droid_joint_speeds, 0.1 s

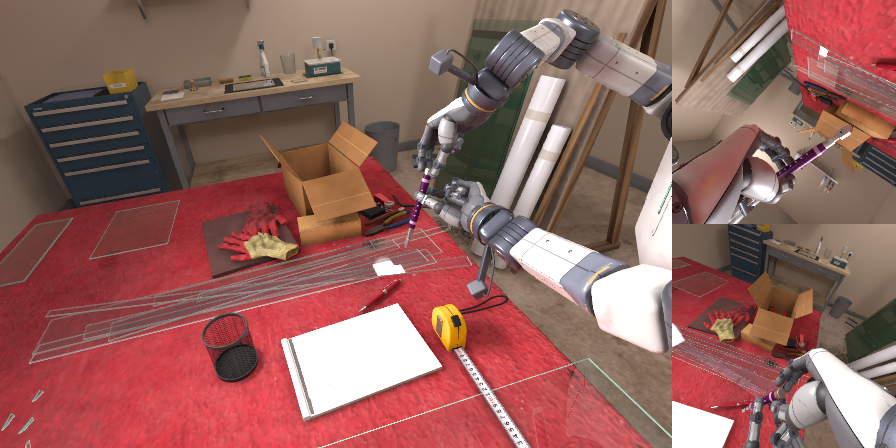R joints 119 -7 -95 76 85 -97 134, 460 116 297, 17 29 -94, 69 -72 -10, 19, tips 15 30 124, 24 64 126, 7 64 125, -10 40 66, -22 39 60. L joints 100 80 -122 133 114 16 -148, 463 133 245, 98 -17 13, 12 94 33, 10, tips 15 -34 124, 24 -59 125, 7 -59 125, -11 -42 56, -22 -42 51. Torso joints 552. Camera 266 737 579, 48 -70 -53, -85 -51 -9

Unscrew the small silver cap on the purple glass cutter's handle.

[0.00, 0.00, 0.00, 0.00, 0.00, 0.00, 0.00, 0.89, 0.001, 0.014, 0.000, 0.000, -0.015, 0.001, -0.002, -0.015, 0.001, 0.000, 0.000, 0.000, 0.000, 0.000, 0.000, 0.00, 0.00, 0.00, 0.00, 0.00, 0.00, 0.00, 1.00, 0.000, 0.000, 0.000, 0.000, 0.000, 0.000, 0.000, 0.000, 0.000, 0.000, 0.000, 0.000, 0.000, 0.000, 0.000, 0.000]
